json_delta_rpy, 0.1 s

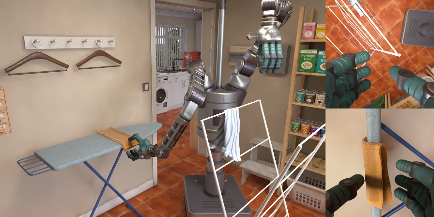R 263 -724 858, -70 -70 -14, 10 10 -99, 70, tips 0 -51 232, 37 48 235, 0 48 234, -37 48 235. L 638 117 1496, 5 0 -100, -99 -9 -5, 42, tips 0 37 232, 37 -34 234, 0 -34 235, -37 -34 235. Camera 2117 -471 1646, -97 0 -25, 0 100 -1

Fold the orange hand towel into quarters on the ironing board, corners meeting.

{"right": {"position": {"x": -3.4, "y": -3.5, "z": 1.6}}}
